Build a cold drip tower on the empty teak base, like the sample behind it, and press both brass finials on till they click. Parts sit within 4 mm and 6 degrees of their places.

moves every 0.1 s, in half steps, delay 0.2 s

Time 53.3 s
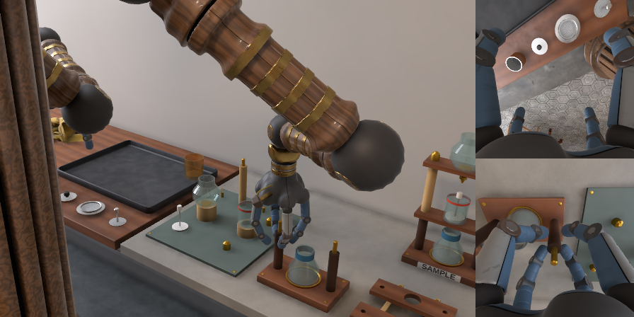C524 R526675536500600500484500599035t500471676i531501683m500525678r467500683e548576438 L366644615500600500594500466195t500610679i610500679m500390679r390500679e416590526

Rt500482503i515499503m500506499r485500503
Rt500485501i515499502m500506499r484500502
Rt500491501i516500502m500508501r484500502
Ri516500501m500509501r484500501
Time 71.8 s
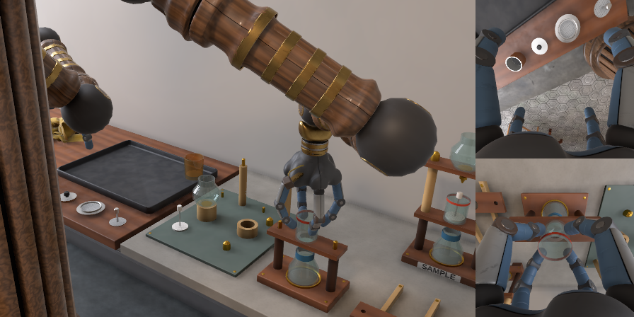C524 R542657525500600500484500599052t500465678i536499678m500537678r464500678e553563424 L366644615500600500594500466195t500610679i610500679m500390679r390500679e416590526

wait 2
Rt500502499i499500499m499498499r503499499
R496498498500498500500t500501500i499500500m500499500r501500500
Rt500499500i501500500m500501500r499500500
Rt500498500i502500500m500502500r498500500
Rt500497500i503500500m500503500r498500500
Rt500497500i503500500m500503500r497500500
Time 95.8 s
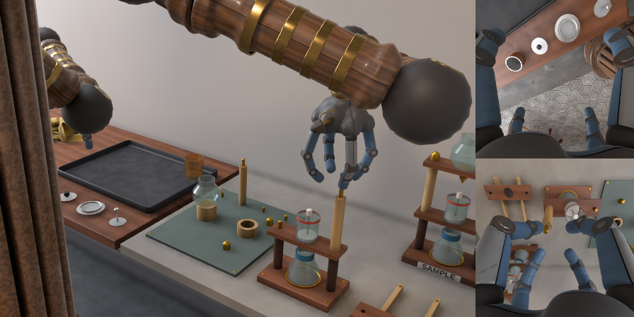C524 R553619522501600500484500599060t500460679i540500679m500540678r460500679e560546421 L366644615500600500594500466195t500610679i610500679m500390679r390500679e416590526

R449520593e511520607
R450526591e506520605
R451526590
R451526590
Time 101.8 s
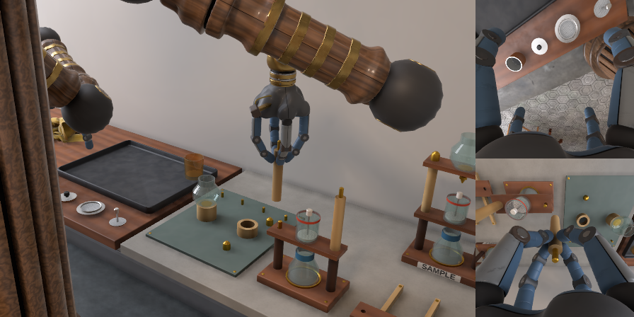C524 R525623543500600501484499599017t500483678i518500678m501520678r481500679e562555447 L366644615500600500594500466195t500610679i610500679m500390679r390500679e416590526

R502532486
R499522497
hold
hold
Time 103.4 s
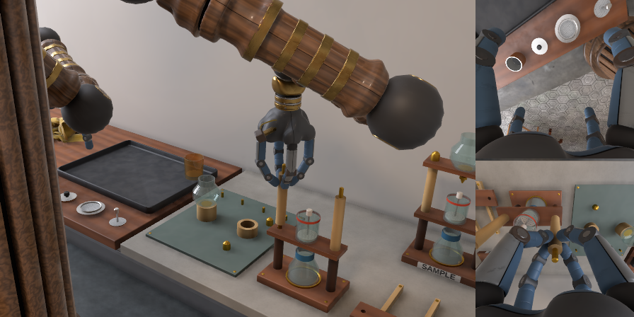C524 R527635535500600500483500599017t500483678i518500678m500520678r481500679e559558437 L366644615500600500594500466195t500610679i610500679m500390679r390500679e416590526

R496508498
R496510498
R496510498
R496506498
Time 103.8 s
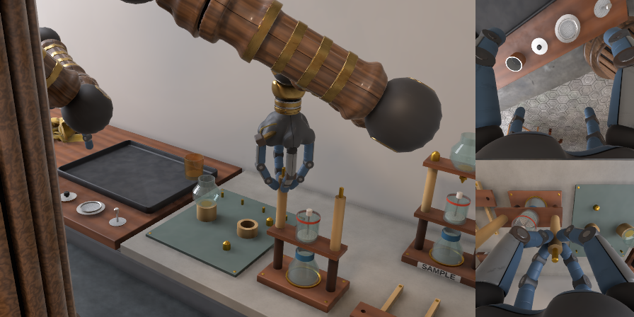C524 R527638535500600500484500599017t500483678i518500678m500520678r481500679e558559436 L366644615500600500594500466195t500610679i610500679m500390679r390500679e416590526

hold
hold
Rt500492499i506500500m500506500r494500500
hold
Rt500492499i514500506r486500506
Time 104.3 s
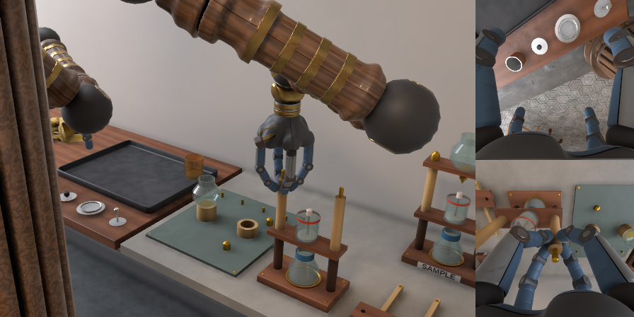C524 R527638535500600500484500599018t500482678i518500678m500520678r481499679e558559436 L366644615500600500594500466195t500610679i610500679m500390679r390500679e416590526

Rt500491499i514501506m500506500r486501506
Rt500491499i514500505m500506500r485501505
Rt500488500i515500504m500506499r485501504
Rt500485502i515500503m500506499r485500503
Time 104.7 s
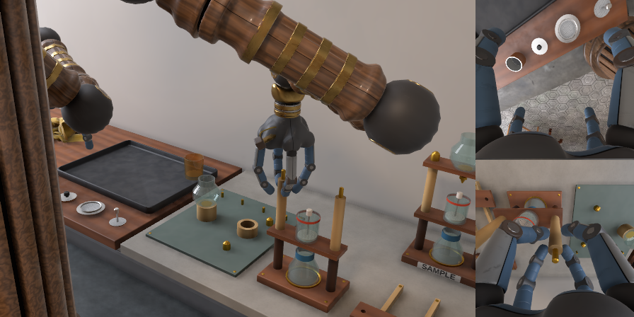C524 R527639535500600500484500599036t500471676i533500683m500527678r466500684e558559436 L366644615500600500594500466195t500610679i610500679m500390679r390500679e416590526

Rt500483503i515500503m500506499r485500503
Rt500482502i515500502m500508500r484500502
Rt500488501i516500502m500509501r484500502
Ri516500501m500510501r484500501
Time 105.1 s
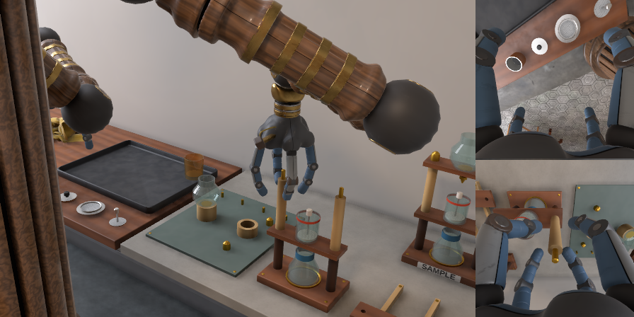C524 R527639535500600500484500599063t500452679i550500687m500534677r448500687e558559436 L366644615500600500594500466195t500610679i610500679m500390679r390500679e416590526

Ri516500500m500510501r484500500
R498496499i516500500m500511501r484500500
R499482497i516500499m500511501r484500499
R501466494i516500499m500509501r484500498
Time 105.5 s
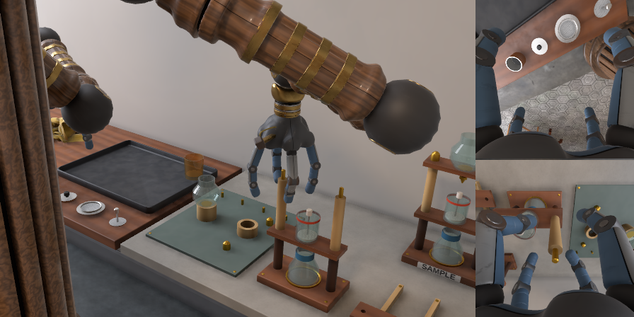C524 R527638535500600500484500599081t500446679i569500688m500546678r429500688e558559436 L366644615500600500594500466195t500610679i610500679m500390679r390500679e416590526

R515452483500504500500i516500498r487500498
R533446467500506500500i515500497r487500497
R555452449500510500500i513500497r488500497
R570464436500512500500i512500497r489500497e497462423
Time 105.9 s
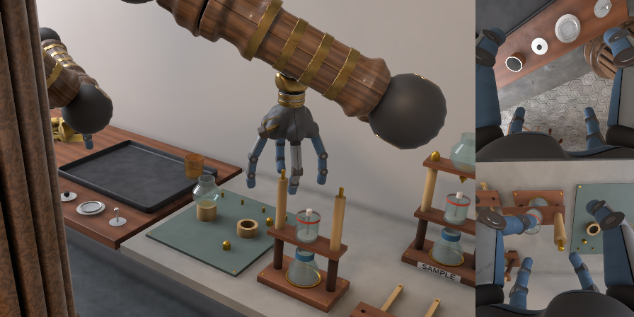C524 R531629532500600500486500599089t500445679i588500686m500554679r413500686e559555431 L366644616500600500594500466195t500610679i610500679m500390679r390500679e416590526

R576478428500514500500i512500496r488500496
R578486429500516500500i511500496r489500496
R580488430500518500500i510500496r489500496
R576490430498518499500i511500495r489500495
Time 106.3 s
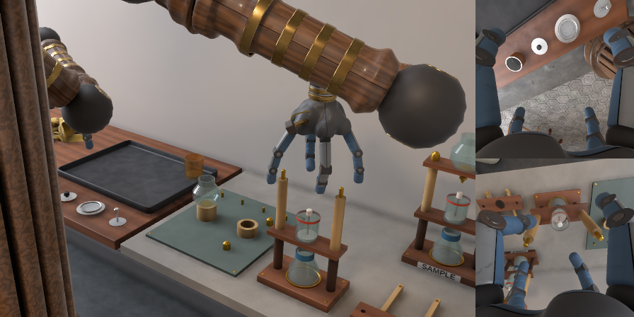C524 R545624519500600500495500600089t500446679i600500683m500555679r401500683e558549417 L366644615500600500594500466195t500610679i610500679m500390679r390500679e416590526

R564492440498514499500i510500495r490500495
R551494453500512500500i507500497r493500497e488482465
R546494460500512500500e500456471
R547496456499512497500e517408477
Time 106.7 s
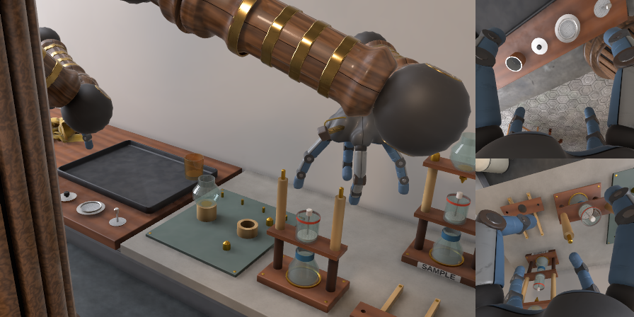C524 R561622505499600500507500600089t500446679i612500678m500555679r388500678e552545402 L366644615500600500594500466195t500610679i610500679m500390679r390500679e416590526

R552500452499514497500e523382484
R554504446500514500500e518384491
R558520443500516500500e510414494
R563542442500518500500e504454497
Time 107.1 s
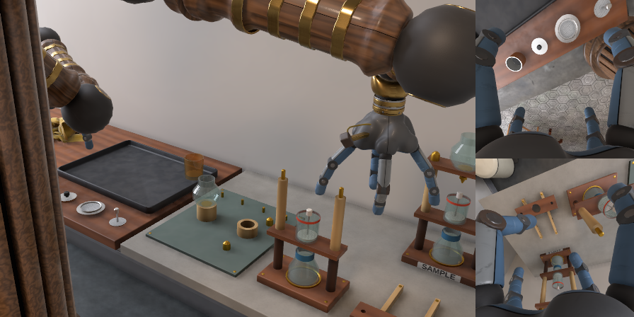C524 R573623495500600500517500598090t500445679i614500677m500555679r386500677e554527396 L366644615500600500594500466195t500610679i610500679m500390679r390500679e416590526

R552566452500520500500e511472514
R537586464501520498500e512506521
R521598479501520498500e505554518
R507602490501520498500e500574518
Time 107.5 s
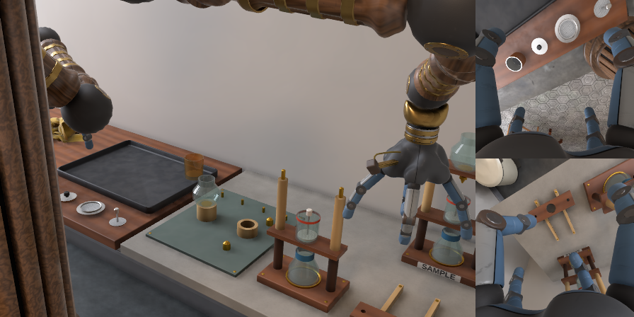C524 R586635483500600500531500595090t500445679i614500677m500555679r386500677e556514396 L366644615500600500594500466195t500610679i610500679m500390679r390500679e416590526

R497606496501518498500e499580521
R496606500501516498500e497582525
R494606499501516498500e493584528
R496604500499516497500e492582531
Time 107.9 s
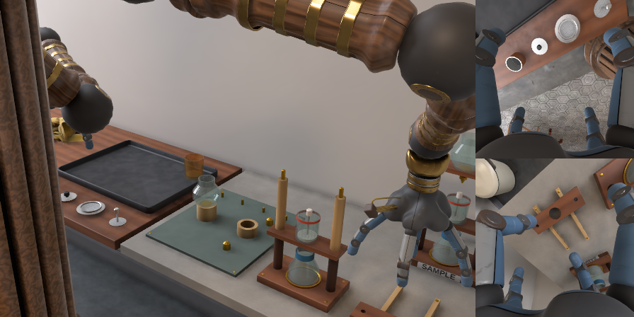C524 R588658481499600500545500589090t500445679i614500677m500555679r386500677e556527400 L366644615500600500594500466195t500610679i610500679m500390679r390500679e416590526

R496594500499514497500e490574531
R495582502501514498500e489564528
R496560500501510498500
R496540500500504500500
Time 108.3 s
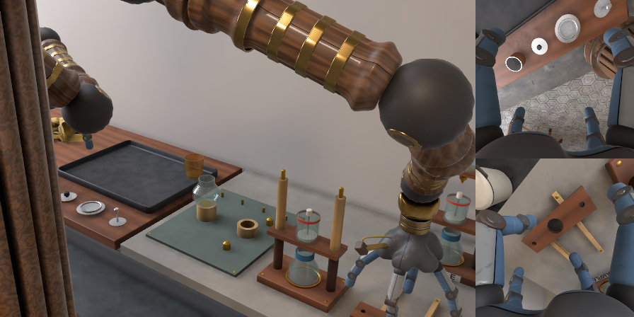C524 R588681481500600500555500584090t500445679i614500677m500555679r386500677e554544405 L366644615500600500594500466195t500610679i610500679m500390679r390500679e416590526

R496520498500502500500
hold
R498498499501500498500
hold
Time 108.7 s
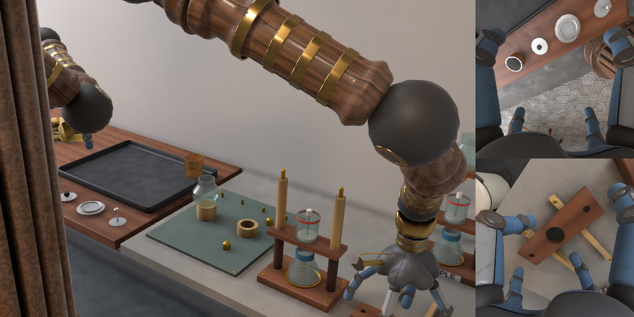C524 R588689481499600500558501581090t500445679i614500677m500555679r386500677e553552409 L366644615500600500594500466195t500610679i610500679m500390679r390500679e416590526

Rt500502500i494500502m500498500r506500502
R497510501t500507500i488500502m500493500r512500502
R497524501t500512500i484500502m500488500r516500502
R497530501t500512500i487500500m500488500r513500500
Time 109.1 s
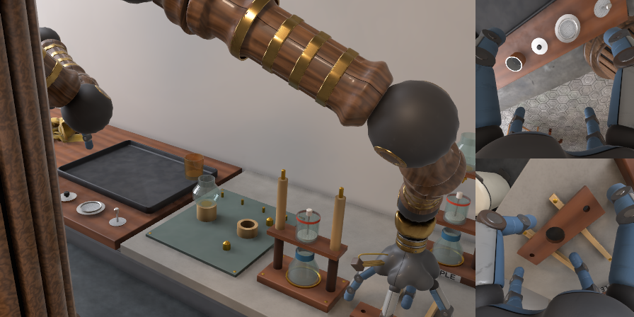C524 R588690481500600500558500581086t500448679i609500678m500553679r391500678e552553409 L366644615500600500594500466195t500610679i610500679m500390679r390500679e416590526

R498526499499500497500t500512500i489500500m500488500r511500500
R496516498t500511500i500500501m500488500r499500501
R496506498t500502499i490500503m500496498r510500503
R498500499t500506496i477500505m500489494r523500505
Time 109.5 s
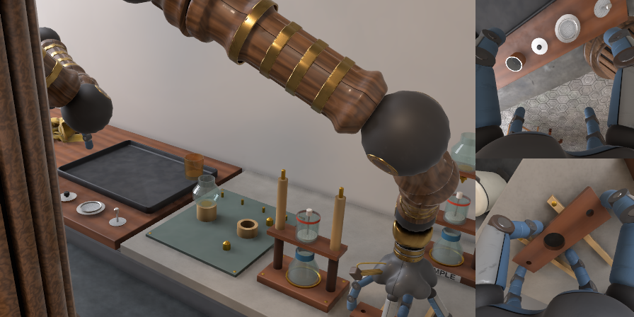C524 R588695482500600500558500581057t500462679i603500677m500539679r397500677e551556411 L366644615500600500594500466195t500610679i610500679m500390679r390500679e416590526

Rt500513492i463500504m500480489r537500504
Rt500516492i460500503m500478489r540500503
Rt500514493
hold
Rm500480491
Rt500513494i462500503r538500503
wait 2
R498484499
R496466498
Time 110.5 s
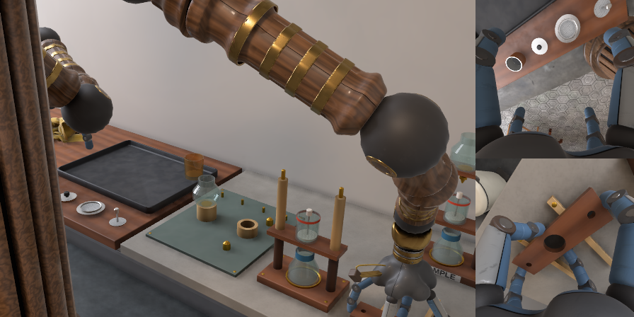C524 R588696482501600500558500581052t500464677i601500678m500536677r398500678e551557411 L366644615500600500594500466195t500610679i610500679m500390679r390500679e416590526

R490442498e512462484
R481424498m500481491
R464412496
R445408494
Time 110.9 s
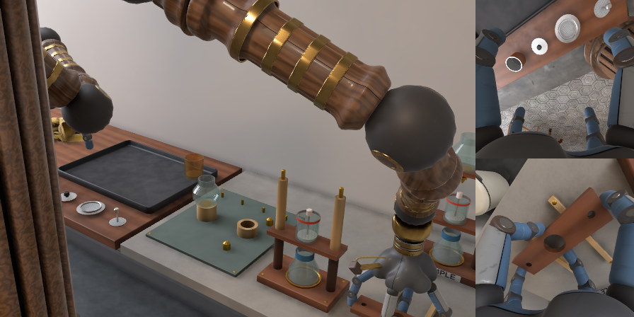C524 R587687482501600500558500581052t500464677i601500678m500536677r398500678e553549406 L366644615500600500594500466195t500610679i610500679m500390679r390500679e416590526

R430412493e505436467
R419420493e517418484
R413426492t500512495i463500503m500482492r537500503e525402499
R409430492e518416500
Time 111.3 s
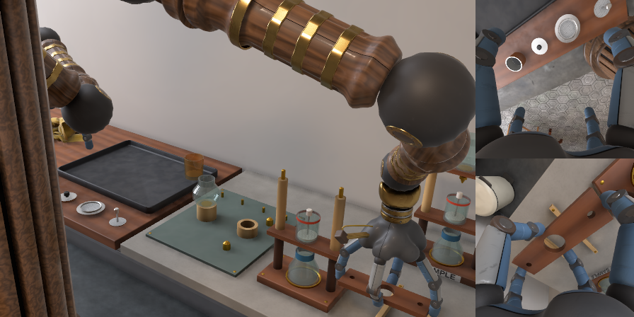C524 R574668481502600500558499581052t500464677i601500678m500536677r398500678e554534398 L366644615500600500594500466195t500610679i610500679m500390679r390500679e416590526

R409430501e519422511
R412428509e518432518
R424424526e517448524
R436420542
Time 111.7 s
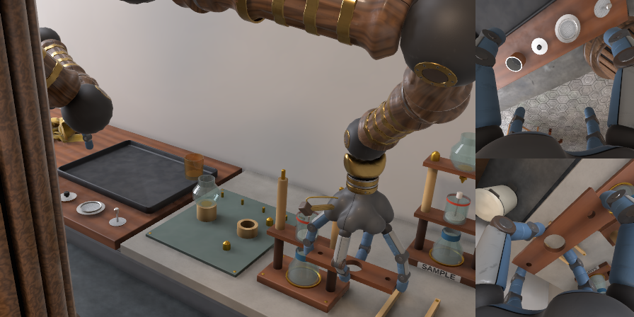C524 R555652481502600500558499581052t500464677i601500678m501536677r398500678e557516398 L366644615500600500594500466195t500610679i610500679m500390679r390500679e416590526

R449422560
R466424572i463501503m500483493r536500503
R480428584e533472571 Le501500498
R491434589e532472577
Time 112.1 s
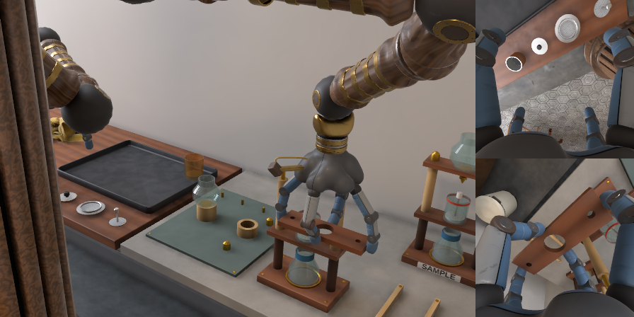C524 R543635491501600500558499581052t500464677i601500678m501536677r398500678e562509406 L366644615500600500594500466195t500610679i610500679m500390679r390500679e416590526

R496438591501498503500e528476582
R498444592e524482585
R499468586e520500583
R498494574e516534565
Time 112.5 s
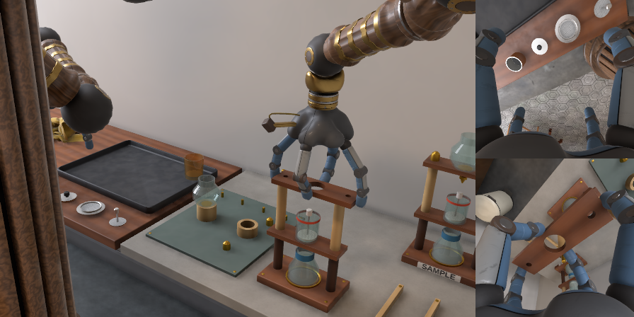C524 R542621511500600500558500582052t500464677i601501678m500536677r398500678e568503424 L366644616500600500594500466195t500610679i610500679m500390679r390500679e416590526

R498516546t500511495i464500503m500483493r535500503e508548535
R497528516e503538517
R498520499
hold
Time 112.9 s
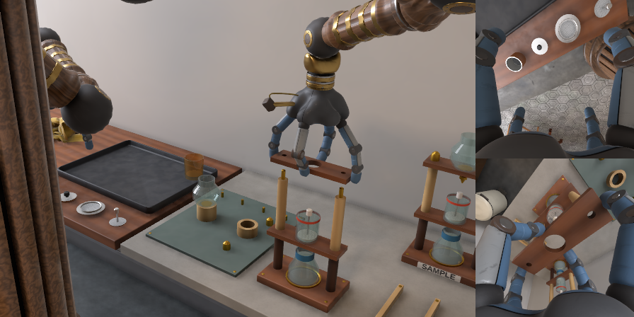C524 R542621525500600500557501582052t500464677i601501678m500536677r398500678e570510434 L366644616500600500594500466195t500610679i610500679m500390679r390500679e416590526

hold
hold
hold
R496502500t500510496i465500503m501484494r534500503
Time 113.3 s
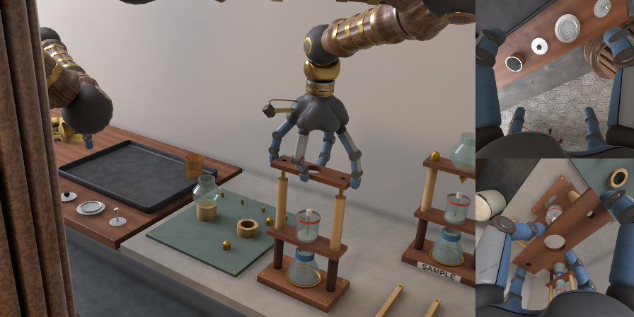C524 R542623525500600500557500582052t500464677i601500678m500536677r398500678e570511433 L366644615500600500594500466195t500610679i610500679m500390679r390500679e416590526

R496506500
R496508498
R496510498
R496510498
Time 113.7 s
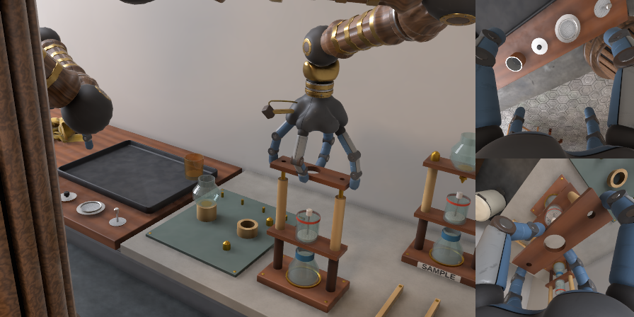C524 R542624525500600500557500582052t500464677i601500678m501536677r398500678e570512434 L366644615500600500594500466195t500610679i610500679m500390679r390500679e416590526

R496508498
R496508498
R496510498
R498508499
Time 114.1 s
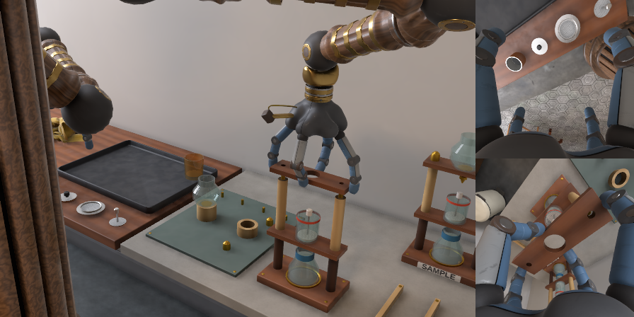C524 R542627525500600500557500582052t500464677i601500678m501536677r398500678e570514434 L366644615500600500594500466195t500610679i610500679m500390679r390500679e416590526

R498508499i466500503m500485494r533500503
R496508498
R496508498
R496508498
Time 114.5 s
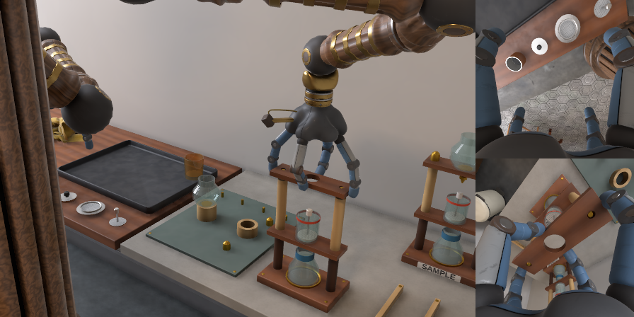C524 R542629525500600500557500582052t500464677i601500678m501536677r398500678e570516434 L366644615500600500594500466195t500610679i610500679m500390679r390500679e416590526

R496510498
R496510498
Rt500509497i467500503
R496502498
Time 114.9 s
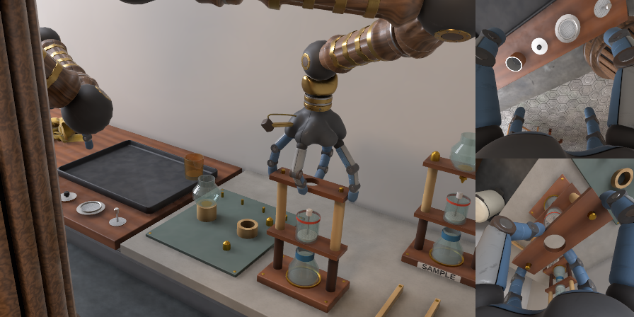C524 R542631525500600500557500582052t500464677i601500678m500536677r398500678e570517435 L366644615500600500594500466195t500610679i610500679m500390679r390500679e416590526

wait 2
Rt500491500i506500499m500505499r494500499
Rt500490500i512500496r488500496
Rt500491499i512500496r488500496
Rt500493500i512500495m500506499r488500495
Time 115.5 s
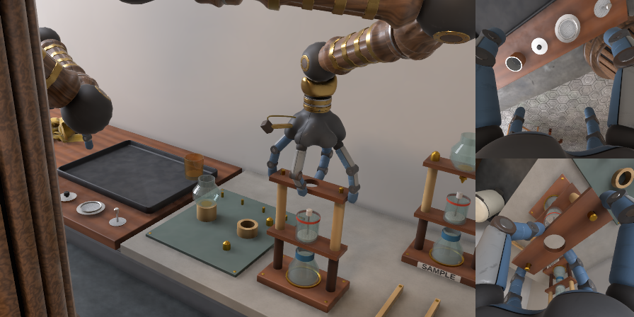C524 R542632525500600500557500582056t500460677i603500678m500537677r396500678e570518435 L366644615500600500594500466195t500610679i610500679m500390679r390500679e416590526

Rt500497501i510500496m500509501r491500496
Ri506500498m500510502r495500498
Rm500507503r497500500
R498498499t500499501i502500500
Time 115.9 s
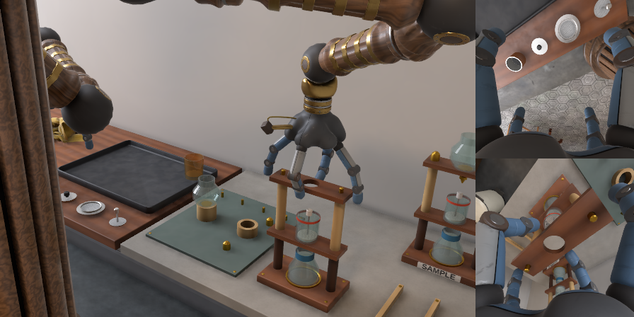C524 R542632525500600500557500582071t500452677i616500673m500543676r384500673e570518435 L366644615500600500594500466195t500610679i610500679m500390679r390500679e416590526

Ri502500500r499500501
Rr497500499
Ri503500499r496500499
Ri503500499r496500498
R496494498t500503500i483500507m500497500r517500507
R496470500t500509500i476500507m500492500r524500507
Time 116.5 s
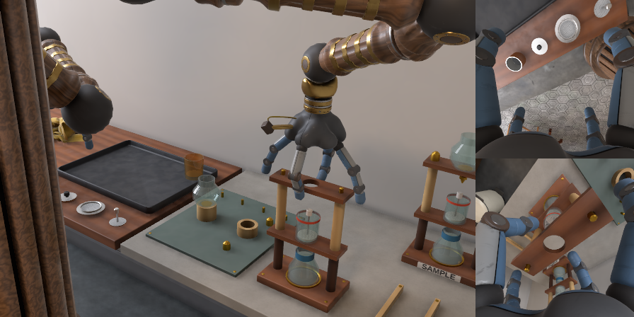C524 R542632525500600500557500582080t500450679i621500672m500550679r379500672e570518435 L366644615500600500594500466195t500610679i610500679m500390679r390500679e416590526

R489444504t500512500i475500506m500488500r525500506e504462506
R470430517500496500500t500505500i483500502r517500502e506456525
R446430534500490500500t500505500i487500501m500495500r514500501e507466550
R425452551500486500500i487500500m500497500r513500500e508488577
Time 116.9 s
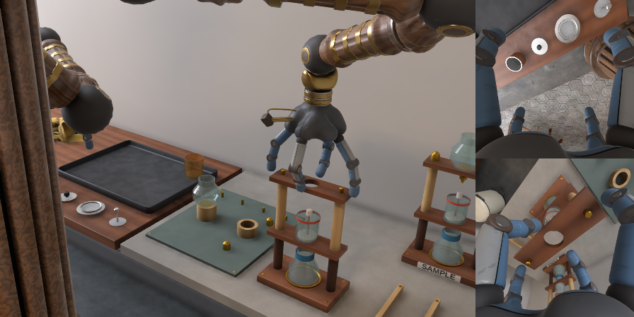C524 R541626526500600500557500582066t500458679i601500678m500544679r398500678e570514435 L366644615500600500594500466195t500610679i610500679m500390679r390500679e416590526

R414476559498484499500i488500500r512500500e506508598
R408494563500482500500i488500500r512500500e501518609
R408504563500480500500i488500500r512500500
R407514560500478500500i488500500r512500500
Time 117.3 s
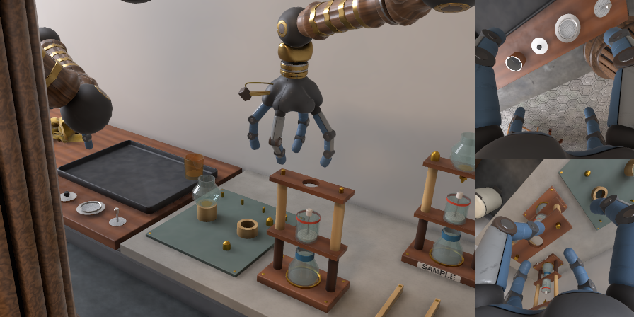C524 R524616538500600500548500588055t500463679i584500679m500538679r416500679e572511456 L366644615500600500594500466195t500610679i610500679m500390679r390500679e416590526

R410524559502478501500i488500500r512500500e482538609
R417544553502478501500i488500500r512500500e475542603
R427562547500478500500i488500500r512500500
R443580537500476500500i488500500r512500500
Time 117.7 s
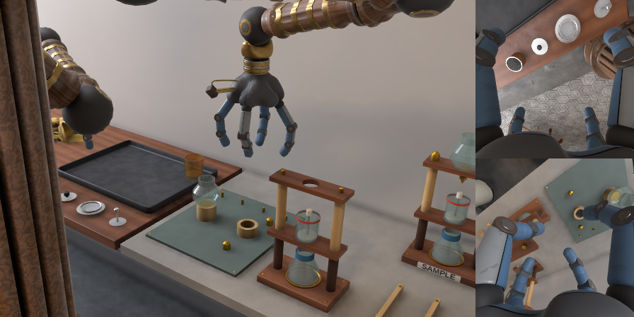C524 R505620552500600500533500594055t500463679i570500679m500537679r430500679e568518480 L366644616500600500594500466195t500610679i610500679m500390679r390500679e416590526

R458592527502476501500i488500500r512500500e473560552
R476602513502478501500i488500500r512500500e474560536
R489606504502478501500i488500500r512500500e479556521
R496608498502478501500i488500500r512500500e478558514
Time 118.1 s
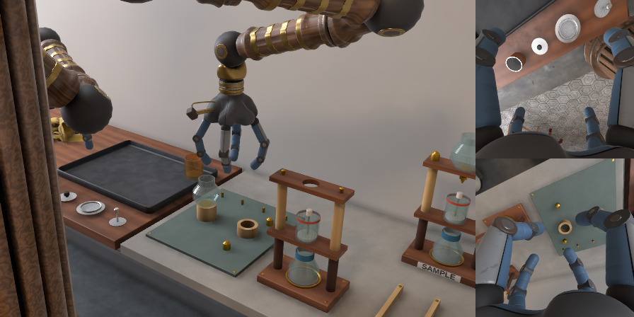C524 R494639560500600499515501599055t500463679i556500679m500537679r444500679e562531494 L366644616500600500594500466195t500610679i610500679m500390679r390500679e416590525

R499608497502478501500i488500500r512500500e476558513
R499608497503480499500t500501500i499500500m500499500r501500500e473558514
R498606499503482499500t500506498i494500498m500491497r506500498e473556514
R498594499502482501500t500499500i497500500m499500500r502500500e473550514
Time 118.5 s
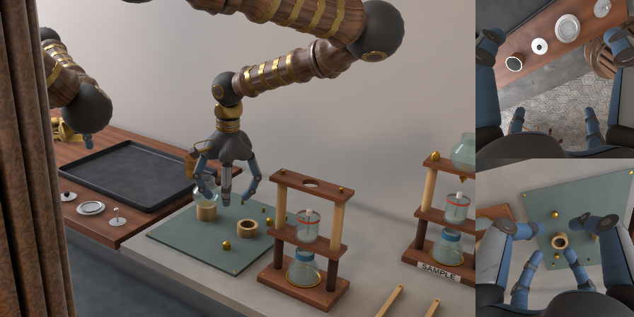C524 R493664560500600499498501600055t500463679i543500679m500537679r457500679e557544497 L366644615500600500594500466195t500610679i610500679m500390679r390500679e416590525

R499578497500484500500t500498500i495500500m500502500r504500500e474542512
R499556497501490498500i497500501r503500501e480532510
R497538496503494499500i497500500r503500500e486522507
R498518499
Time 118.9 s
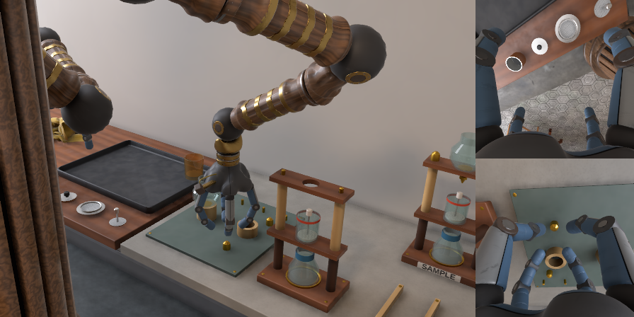C524 R493682560500600499486501599051t500464679i540500679m500535678r460500678e552552500 L366644616500600500594500466195t500610679i610500679m500390679r390500679e416590526

Ri499500500
Rr501500500
hold
R496500498t500503500i497500500m500498500r502500500
R496514498t500508500i492500500m500492500r507500500
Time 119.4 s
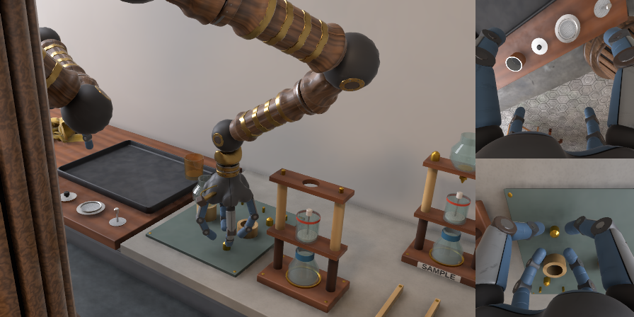C524 R493688560500600500484500599055t500462679i537500679m500538679r462500679e551555500 L366644615500600500594500466195t500610679i610500679m500390679r390500679e416590526

R496528498t500512500i488500500m500489500r511500500
R496530498t500512500i488500500m500488500r512500500
R498524499t500512500i487500500m500488500r512500500
R499514497t500512500i487500500m500488500r512500500
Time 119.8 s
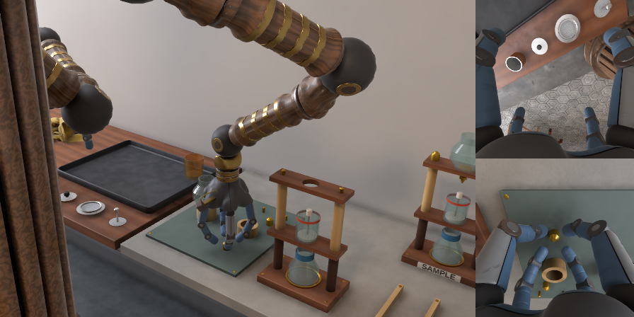C524 R493693560500600500484500599035t500473679i528500679m500528679r471500679e549558500 L366644615500600500594500466195t500610679i610500679m500390679r390500679e416590526

Rt500503500i494500500m500493500r507500500
Rt500503498i494500497m500494497r506500497
Rt500506495i490500492m500489492r510500493
Rt500512493i484500489m500484490r516500490
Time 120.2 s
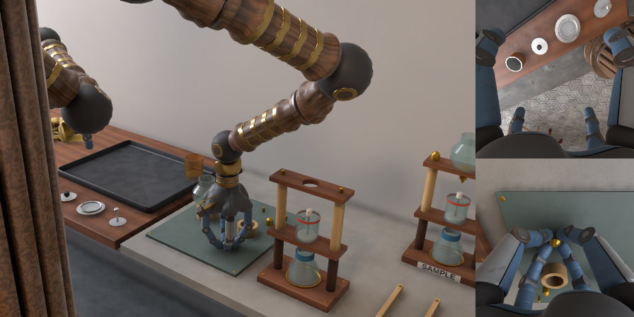C524 R493695560500600500484500599019t500481679i519500680m500520680r480500679e548559500 L366644615500600500594500466195t500610679i610500679m500390679r390500679e416590526

Rt500510494i485501491m500486491r515501491
Ri486501492r514500492
Rm499487493
R498494499
